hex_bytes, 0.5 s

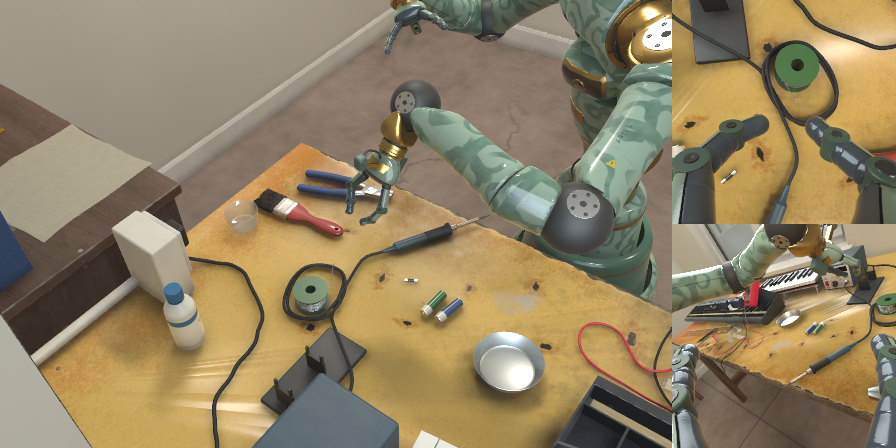R 92 552 992, 4 7 -100, -93 37 -1, 83, tips 0 -50 96, 0 49 97. L -13 648 679, -49 80 -35, -64 -5 77, 18, tips 0 16 96, 0 -12 96. Camera 792, -5 70 71, 100 7 0

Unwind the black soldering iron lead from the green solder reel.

7FF8027F9800800800000800800800800800800720B44BA882377489FB5B800800800800800800
